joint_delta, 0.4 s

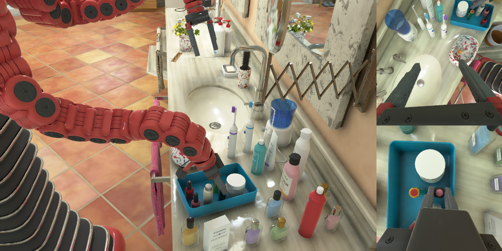R joints 33 10 -21 18 -25 -28 -30, 694 -206 70, 42 8 -90, 19 -98 0, 20. L joints 69 29 -36 9 19 -36 135, 681 199 376, 25 -35 -90, -83 -56 -2, 80. Torso joints 835. Camera 540 -879 787, 6 82 -57, 100 -7 0

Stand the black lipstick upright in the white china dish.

R474505494522483469488496
